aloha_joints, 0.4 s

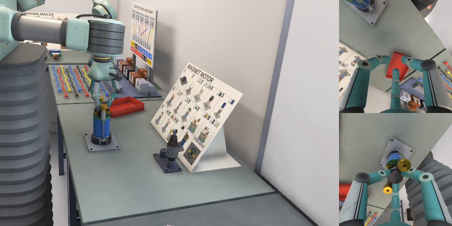R joints 89 18 -98 115 -125 100 59, 396 -23 957, 0 0 -100, -99 -13 0, 29, tips 0 -22 145, 19 11 146, -20 12 145. L joints 116 37 -126 125 -103 74 -129, 402 181 1001, 0 0 -100, -99 14 0, 30, tips 0 23 146, 20 -12 146, -20 -11 146. Torso joints 417. Base. Camera 391 -1198 1378, 19 91 -36, 98 -18 8
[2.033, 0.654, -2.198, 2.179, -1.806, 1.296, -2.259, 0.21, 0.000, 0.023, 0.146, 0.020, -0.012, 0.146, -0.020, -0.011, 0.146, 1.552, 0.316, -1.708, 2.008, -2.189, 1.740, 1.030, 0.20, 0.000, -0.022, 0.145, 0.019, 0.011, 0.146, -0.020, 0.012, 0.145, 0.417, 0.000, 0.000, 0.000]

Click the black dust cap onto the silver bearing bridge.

[2.032, 0.653, -2.198, 2.174, -1.804, 1.296, -2.265, 0.21, 0.000, 0.024, 0.146, 0.020, -0.012, 0.146, -0.020, -0.011, 0.146, 1.539, 0.313, -1.717, 1.999, -2.197, 1.733, 1.030, 0.10, 0.000, -0.005, 0.138, -0.003, -0.001, 0.133, 0.002, -0.001, 0.133, 0.417, 0.000, 0.000, 0.000]
